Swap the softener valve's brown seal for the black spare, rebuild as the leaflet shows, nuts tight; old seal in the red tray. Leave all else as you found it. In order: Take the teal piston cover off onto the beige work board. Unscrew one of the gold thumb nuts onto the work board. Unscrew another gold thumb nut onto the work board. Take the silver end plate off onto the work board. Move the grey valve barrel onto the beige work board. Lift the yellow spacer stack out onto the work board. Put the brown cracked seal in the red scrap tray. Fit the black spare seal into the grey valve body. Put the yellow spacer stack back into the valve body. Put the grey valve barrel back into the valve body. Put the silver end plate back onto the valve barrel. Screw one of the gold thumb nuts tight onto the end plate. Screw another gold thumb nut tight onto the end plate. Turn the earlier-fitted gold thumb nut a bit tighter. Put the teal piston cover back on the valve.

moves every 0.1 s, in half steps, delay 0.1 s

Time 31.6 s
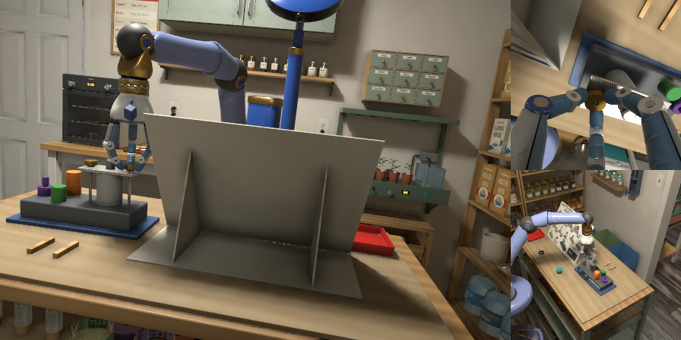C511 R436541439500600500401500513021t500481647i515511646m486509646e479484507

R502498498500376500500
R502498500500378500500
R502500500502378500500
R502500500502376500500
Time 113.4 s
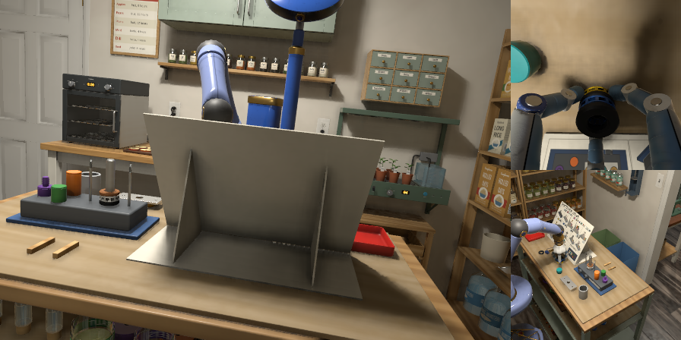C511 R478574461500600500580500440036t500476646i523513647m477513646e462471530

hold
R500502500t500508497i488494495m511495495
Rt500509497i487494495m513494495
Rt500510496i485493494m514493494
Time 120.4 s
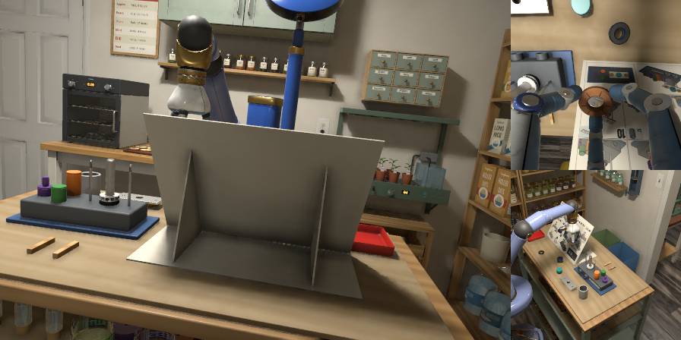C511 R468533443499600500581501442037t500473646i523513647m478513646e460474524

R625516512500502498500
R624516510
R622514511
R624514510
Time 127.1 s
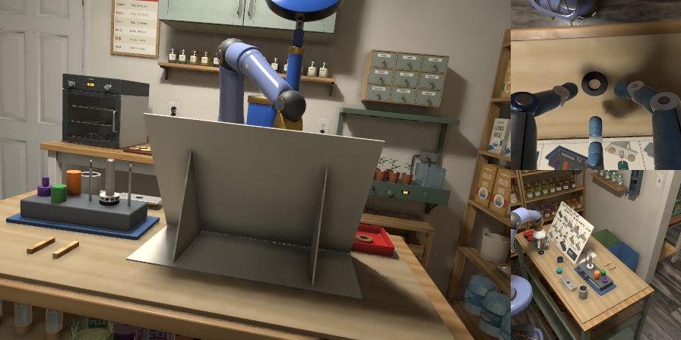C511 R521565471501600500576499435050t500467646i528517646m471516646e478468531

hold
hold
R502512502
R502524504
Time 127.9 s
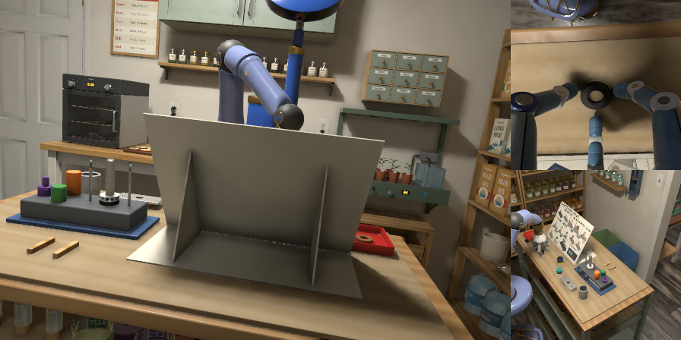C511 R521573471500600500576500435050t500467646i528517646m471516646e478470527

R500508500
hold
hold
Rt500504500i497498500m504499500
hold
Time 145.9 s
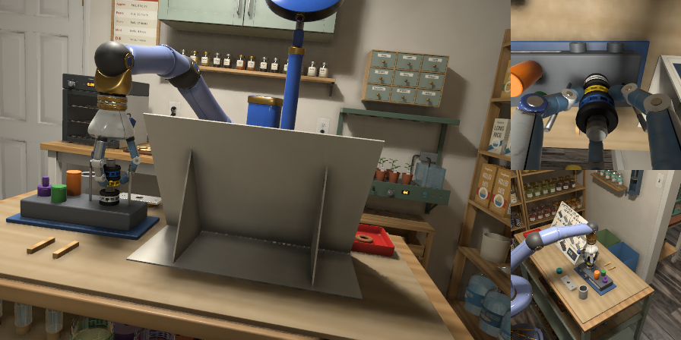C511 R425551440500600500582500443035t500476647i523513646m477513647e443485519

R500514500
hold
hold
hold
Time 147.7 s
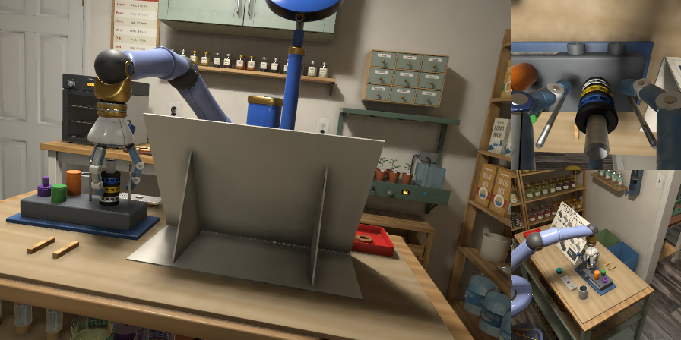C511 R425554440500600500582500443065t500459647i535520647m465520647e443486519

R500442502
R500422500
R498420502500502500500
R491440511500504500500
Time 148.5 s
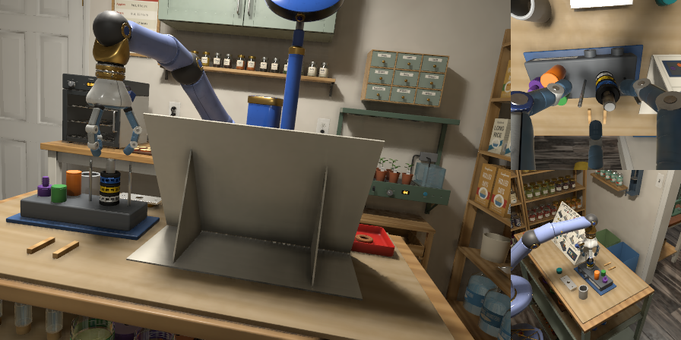C511 R420535447500600499577500437065t500459647i535520647m465520647e445482523

R435506589502532500500
R433514593502536500500
R433522591502536500500
R440534582500532500500
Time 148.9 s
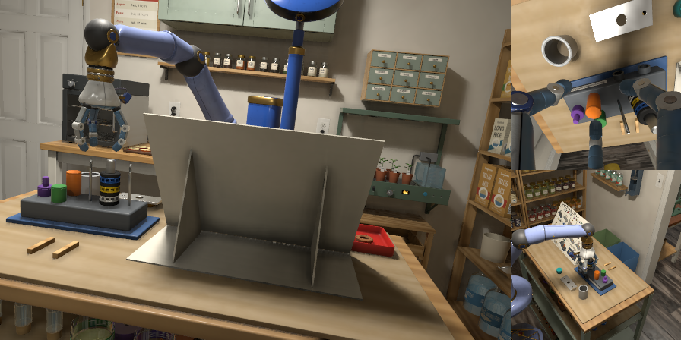C511 R406537465500600499560500420065t500459647i535520647m465520647e445475536

R448546569500528500500e491492537
R464554549502522500500
R476558531502518500500
R490550513500512500500
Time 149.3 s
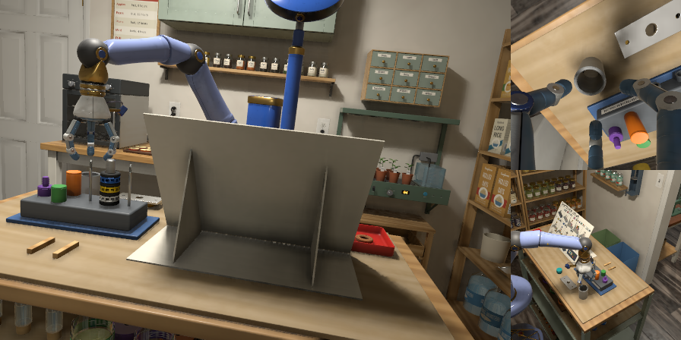C511 R396549479500600500543500410065t500459647i535520647m465520647e443473544

R497536504
R500518502500502500500
R500506500
hold
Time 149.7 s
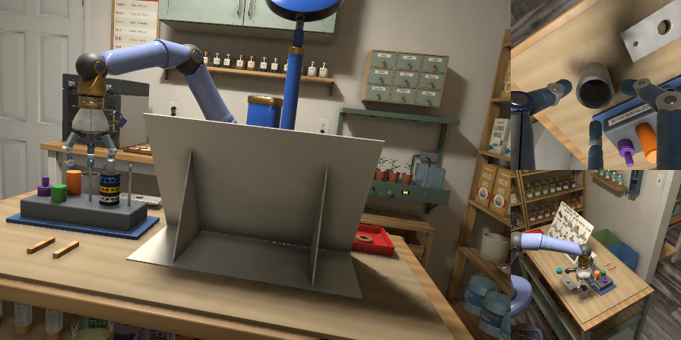C511 R395554479500600500540500409065t500459647i535520647m465520647e442474544

hold
R500512502
R501526504
R498536502
R498538500
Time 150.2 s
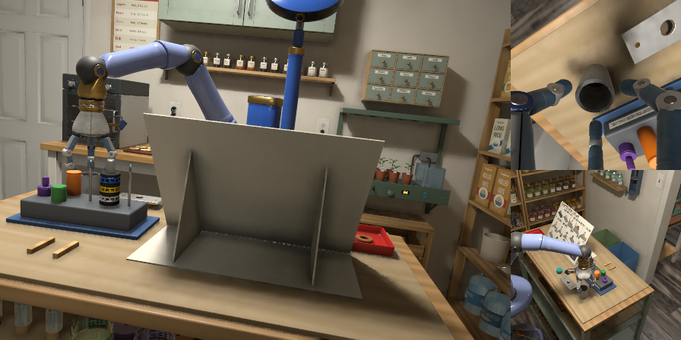C511 R395556480500600500540500409065t500459647i535520647m465520647e441474544

R500532500
R502520502
R500508500
R500502500
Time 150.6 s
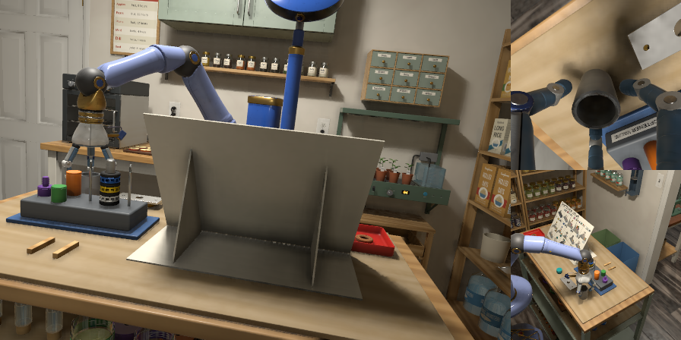C511 R395563480500600500540500408065t500459647i535520647m465520647e440475543

hold
hold
Rt500504500i497499500m503499500
Rt500506500i495497500m505497500
Rt500506500
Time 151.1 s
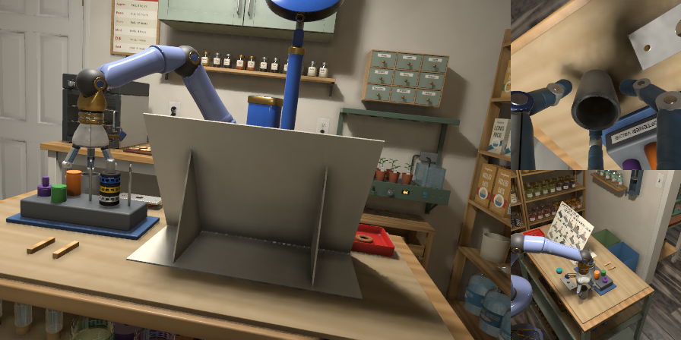C511 R395563480500600500540500408062t500461647i534520647m466520647e440475543

Rt500506500i495497500m505497500
Rt500506500i495497500m505497500
Rt500506500i495497500m505497500
Rt500503499i498499499m502499499
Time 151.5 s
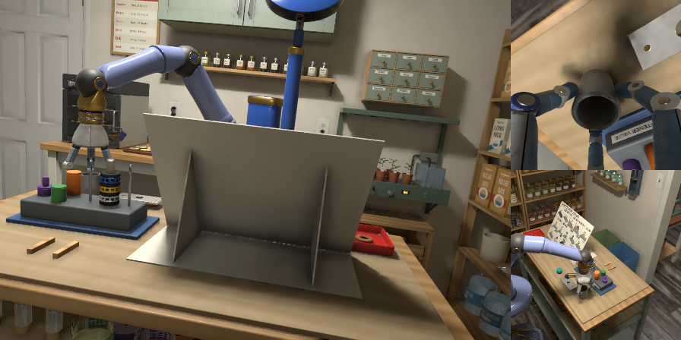C511 R395563480500600500540500409051t500467647i529517647m470517647e440475543

Rt500509496i490494496m510494496
Rt500515494i482489492m519489492
Rt500519493i477487490m524486490
R500498500
R500492500
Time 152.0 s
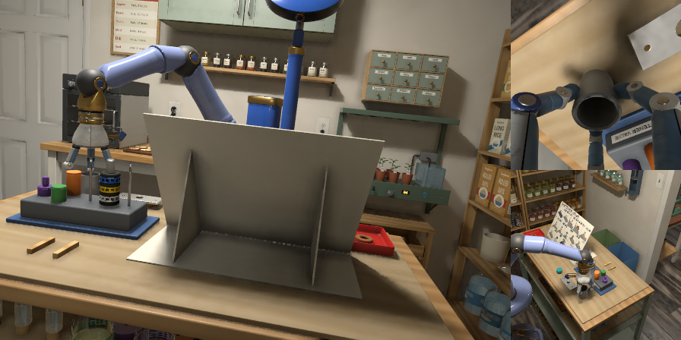C511 R395563480500600500540500409047t500470646i528516646m472516646e440475543

R500482500m522487490
R500472500500502500500
R502464498500504500500
R509446489500510500500
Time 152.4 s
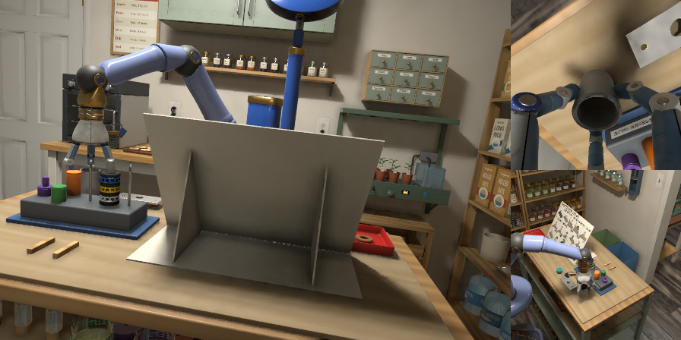C511 R395560480500600500540500408047t500470646i528516646m472516646e441474543

R515428478500514500500
R529416462500518500500
R540414447500524500500
R550418431500526500500
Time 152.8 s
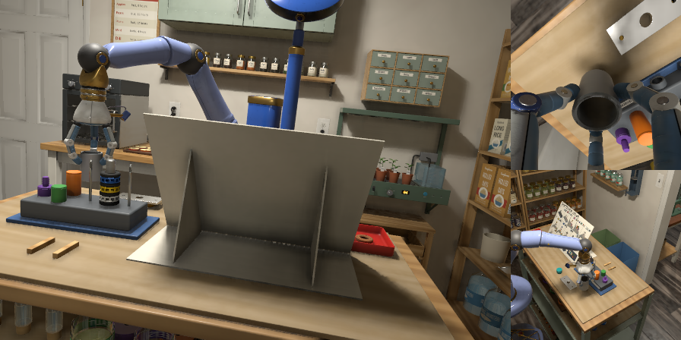C511 R399546475500600499531500405047t500470646i528516646m472516646e444473542

R555428425500528500500
R558436420500528500500
R560442418500528500500
R558452420500526500500
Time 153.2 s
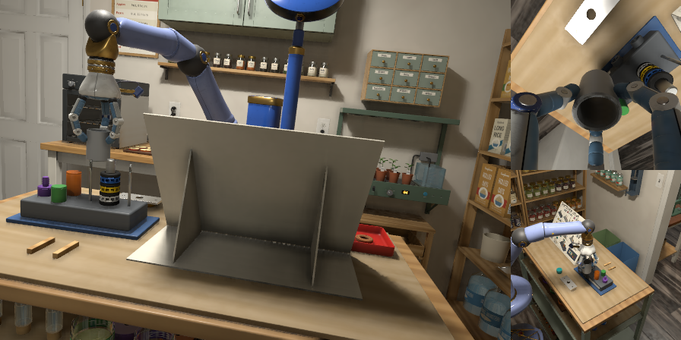C511 R410530460500600500512500401047t500470646i528516646m472516646e447475532

R553462425500522500500
R546472436500516500500
R540486447500512500500
R526504464500508500500
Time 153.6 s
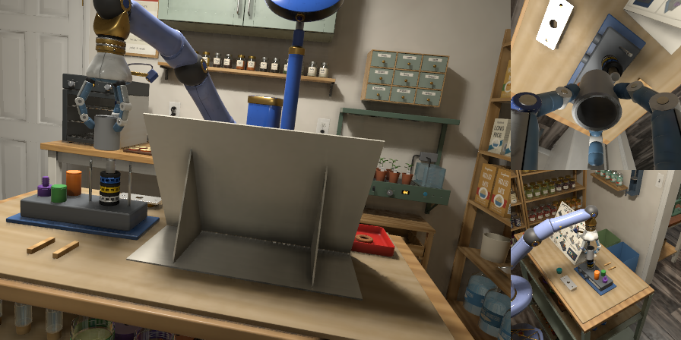C511 R421521445500600500496500400047t500470646i528516646m472516646e450483517

R513518478
R505514491
hold
R500500500498502500500
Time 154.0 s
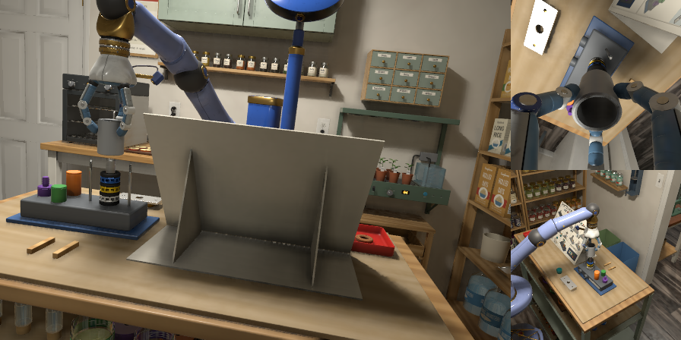C511 R425523439500600500492500400047t500470646i528516646m472516646e451487512

hold
hold
R502516500
R502534502
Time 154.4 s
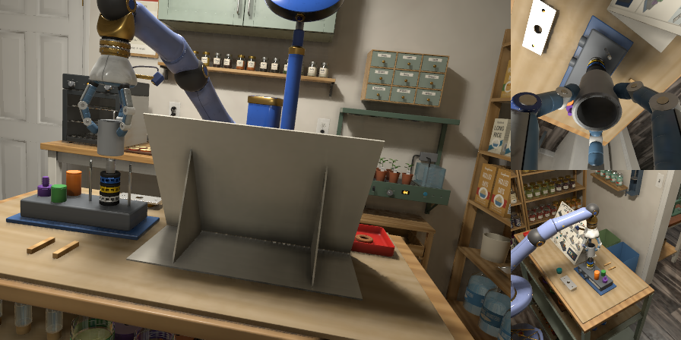C511 R425523439499600500491500400047t500470646i528516646m472516646e451487512

R500542502
R500540500
R500530500
R500522500
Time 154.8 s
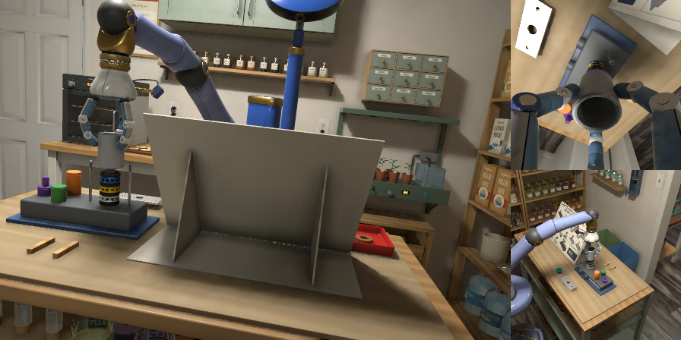C511 R425531439499600500491500400047t500470646i528516646m472516646e451484515

R500528500
R500540500e489498507
R500548500t500517494i477489490m523487490
R498548500
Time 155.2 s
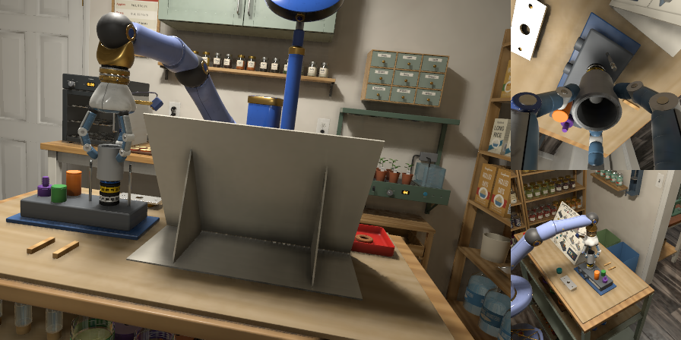C511 R426538439500600500491500400047t500470646i528516646m472516646e449484517

R500548500
R500546502
R500534500
R500518500
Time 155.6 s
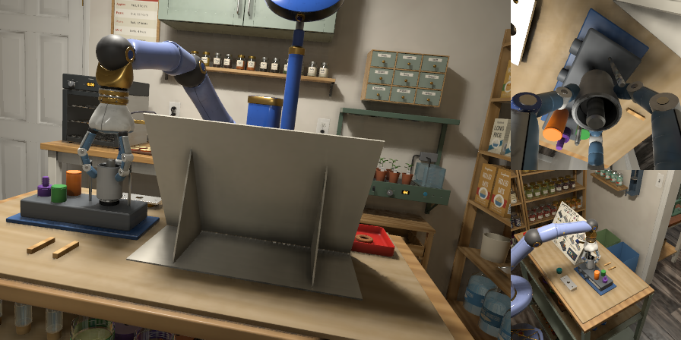C511 R425549439500600500491500400047t500470646i527517646m472516646e448484518

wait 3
R500500500t500509497i488494496m512494496
Rt500499500i499500500m501500500
Ri501500500m499500500
Rt500499500i501501500m499501500
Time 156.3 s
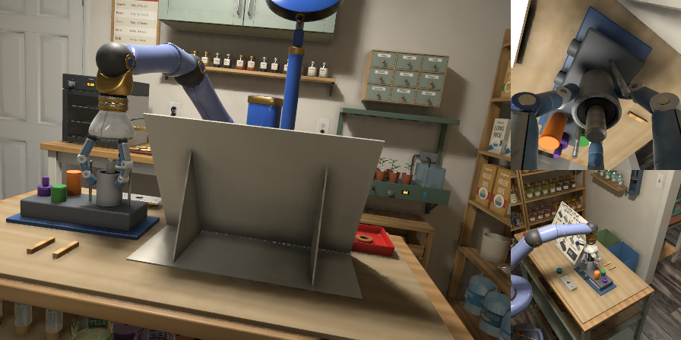C511 R425551439500600500491500400051t500468647i529517646m470517647e448484518

Rt500499500i501501500m499501500
Rt500498500i502501500m498501500
Rt500490500i507504500m493504500
Rt500485500i512506500m489506500
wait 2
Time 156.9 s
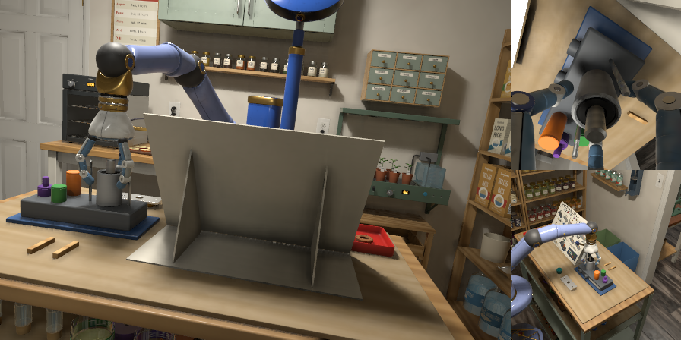C511 R425551439500600500491500400067t500458647i535521647m464521647e448484518

hold
Rm499501500
R500488500
R500468500
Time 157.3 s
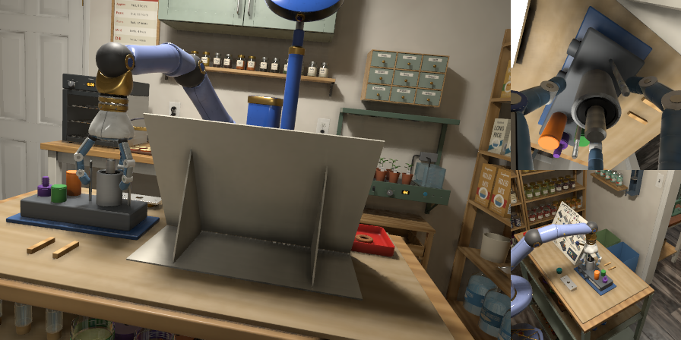C511 R425551439500600500491500400080t500452647i541524646m458524647e448484518

R500446500
R500434502
R501434506
R502446514
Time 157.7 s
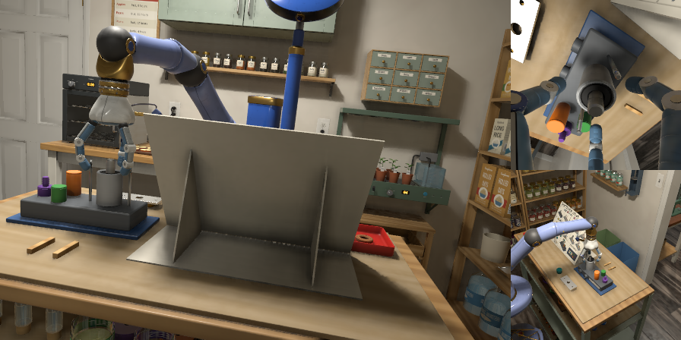C511 R425541439499600499491499400080t500452647i542524646m458524647e449483518

R504466532
R507486556
R512504579
R514522597
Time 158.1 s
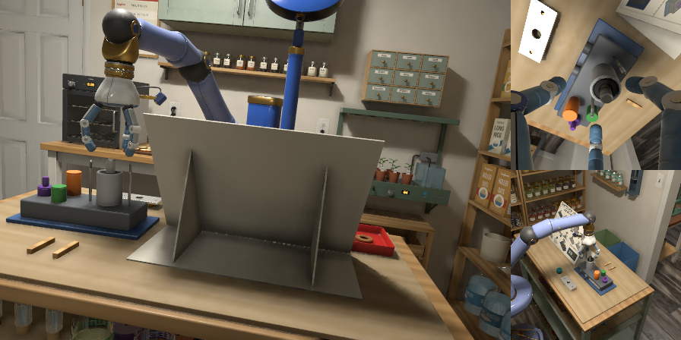C511 R426534446499600499491499400080t500452647i542524646m458524647e451478524

R515540603
R515558601
R513574585
R510586563
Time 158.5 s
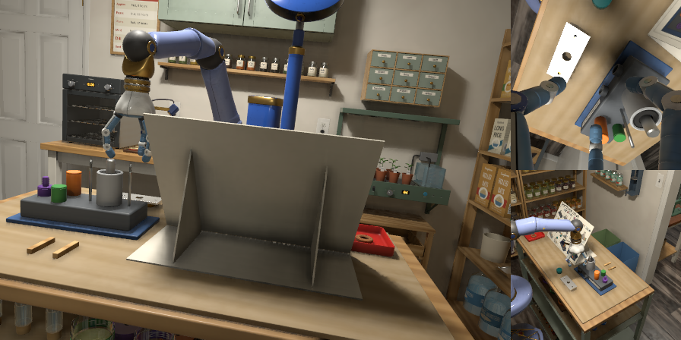C511 R429542467499600499491499400080t500452647i542524646m458524647e460467542

R505586542
R503578524502500498500
R502566514
R501550506
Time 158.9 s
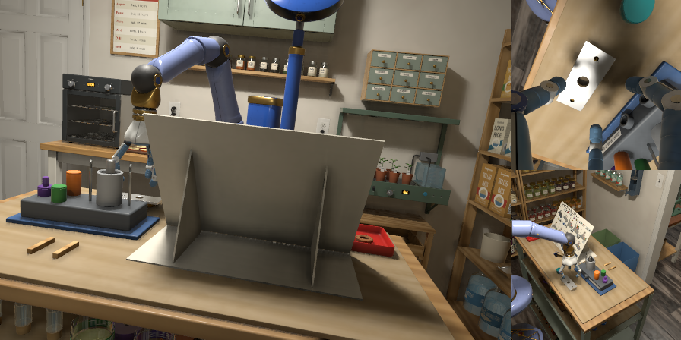C511 R431561477500600500491500400080t500452647i542524646m458524647e461466545

R500530502
R500512500
hold
hold
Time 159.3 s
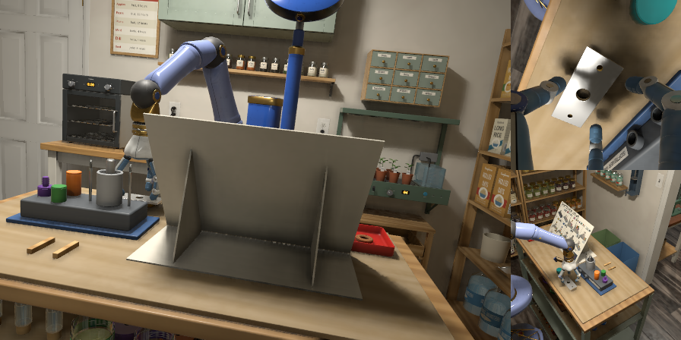C511 R431567478500600500491500400080t500452647i542524646m458524647e460466544

R502508504
R505516507
R503520508
R501518504
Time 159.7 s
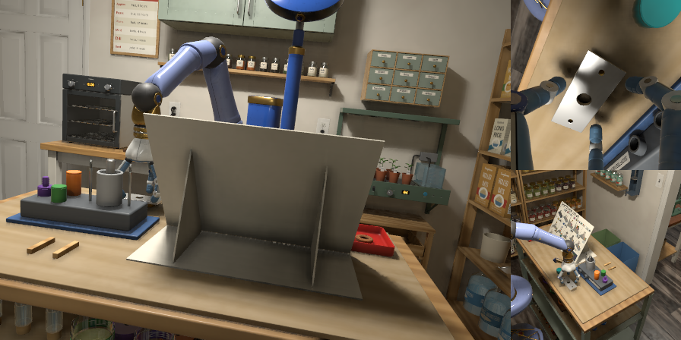C511 R431570479500600500491500400080t500452647i542524646m458524647e459466544

R500516502500502500500
R500512500
R500506500
R500502500
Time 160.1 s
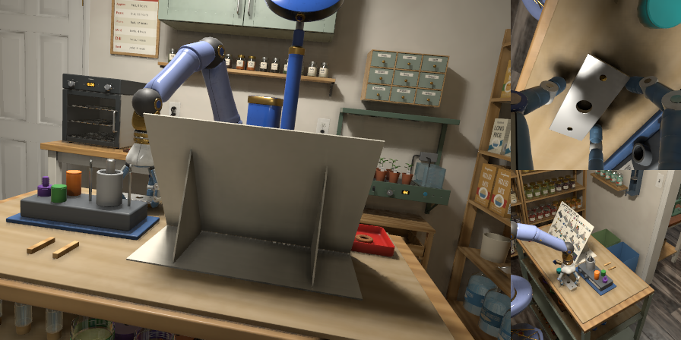C511 R431572479500600500490500400080t500452647i542524646m458524647e459467543

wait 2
Rt500505500i496498500m504497500
hold
Rt500505500i496498500m504497500
Rt500505500i496498500m504497500
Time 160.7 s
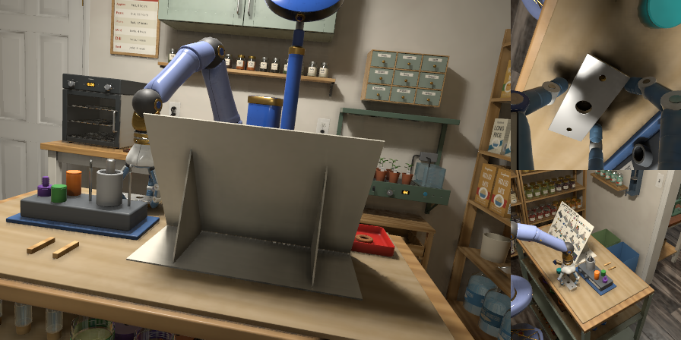C511 R431572479500600500490500400074t500455647i539523646m460523647e459467543

Rt500500499i496497500m505497500
Rt500499500i501500500
Ri501500500m505497500
Rm505497499
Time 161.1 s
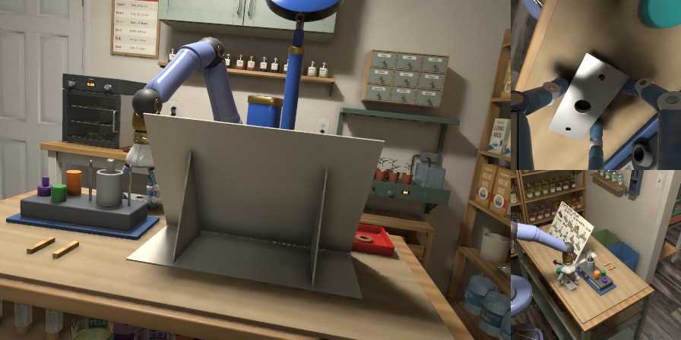C511 R431572479500600500490500400070t500455647i537522647m464521647e459467543

Rm505497499
Rt500505499i495497499m504496498
Rt500510498i489494498m508494498
Rt500513497i485491496m512491496
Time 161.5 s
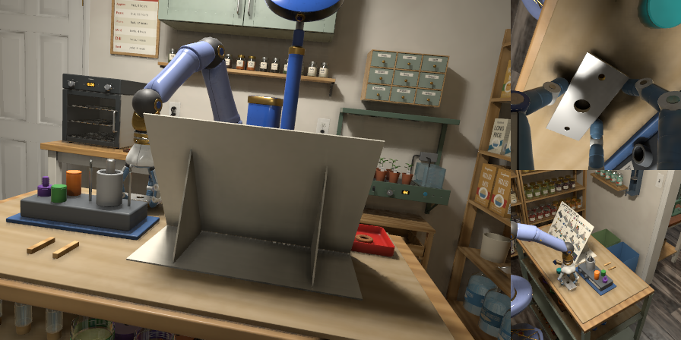C511 R431572479500600500490500400066t500455647i536521646m468520646e459467543

R500494500t500513498i490492498
R500484500t500515497i494492498m510489496
R500470500t500514498m506490498
R500456498i497491499m505489498
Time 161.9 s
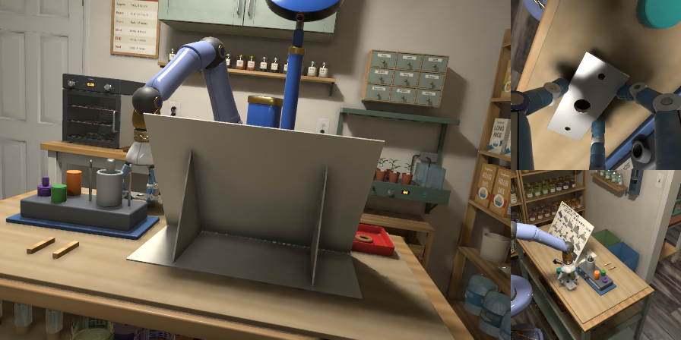C511 R431570479500600500490500400058t500456646i528519645m474519645e459467543

R499438494
R498416484i492493498m509491497
R498402466
R497398442e484508482
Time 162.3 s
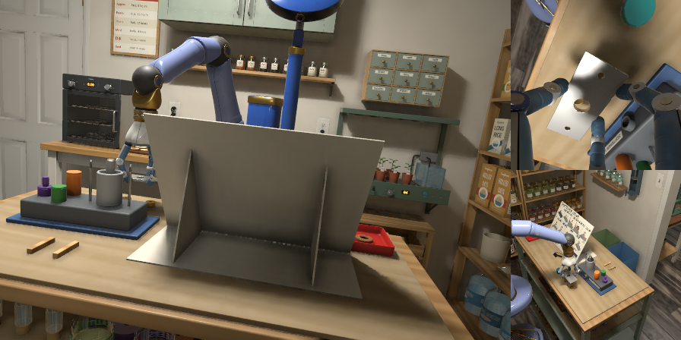C511 R431553475500600500490499400056t500456647i526519645m475519645e463465546

R494406420500498500500e465520460
R490422403i496493498m506490497
R491442394
R490458392
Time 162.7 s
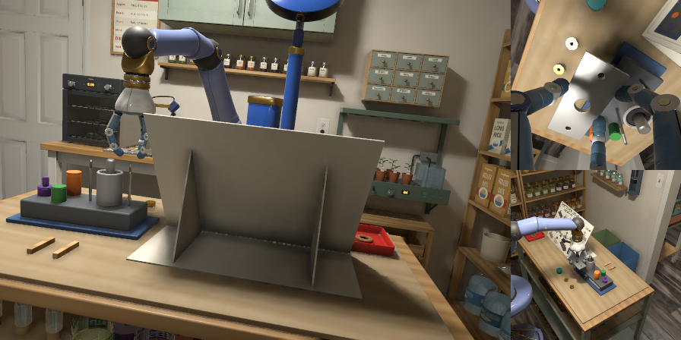C511 R430537459500600500491500400055t500456647i525519645m476519645e457469538

R492474402
R493488416
R496504438i497492498m505489497
R497518460
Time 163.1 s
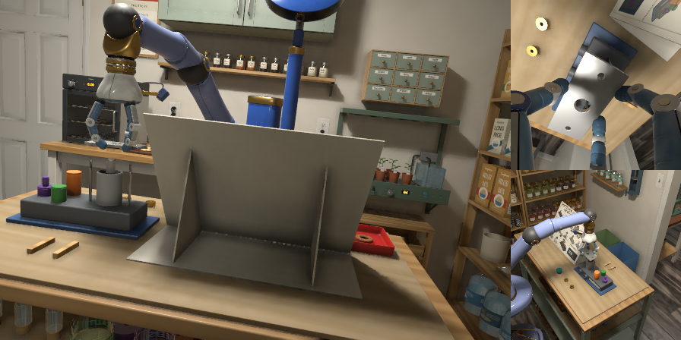C511 R428532440500600500491500400055t500456647i525519645m476519645e451481519

R499520480
hold
R500504500
hold
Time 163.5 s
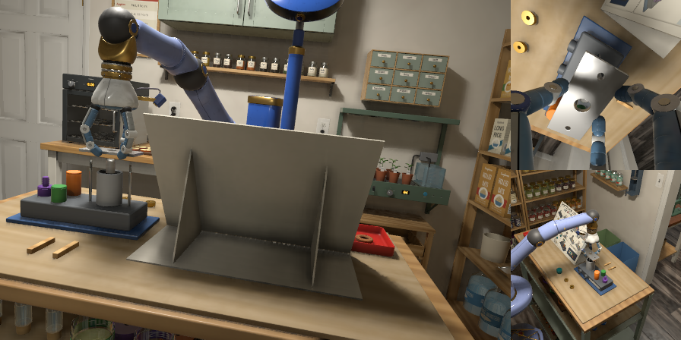C511 R428535436500600500491500400055t500456647i526519645m476519645e450486513

Ri497491498m504488497
R500504498
R498514496
R497520494
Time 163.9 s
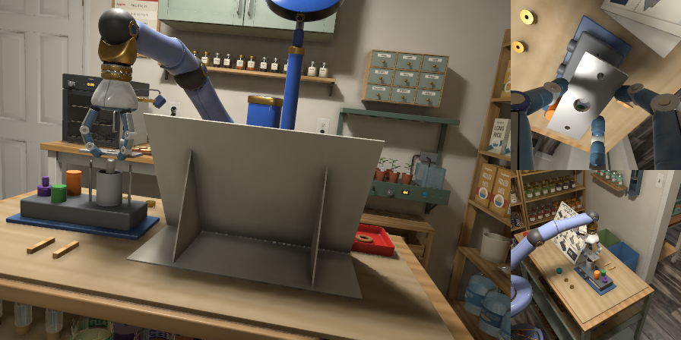C511 R428536436500600499491499400055t500455647i526518645m475518645e450486514

R498520496
R500514500
Ri495494498m507492497
R500502500500498500500
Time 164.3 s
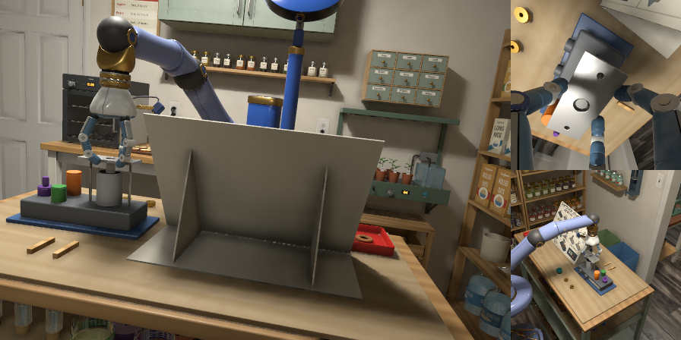C511 R428539436500600500491500400055t500455647i526518645m475518645e450486513

hold
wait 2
R500500500
R500506498
R500510498
